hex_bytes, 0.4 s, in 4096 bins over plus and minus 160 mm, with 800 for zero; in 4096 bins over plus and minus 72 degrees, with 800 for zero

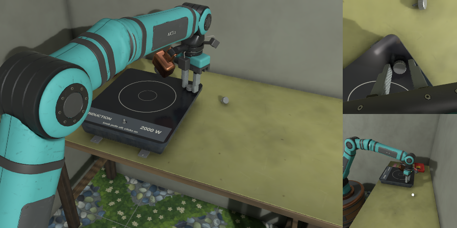R 70 560 913, 0 100 0, 71 0 -71, 35. Base. Camera 639, 1 59 80, 100 -1 0

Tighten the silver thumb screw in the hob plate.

7FB7FC7FB800800800FFF800800800
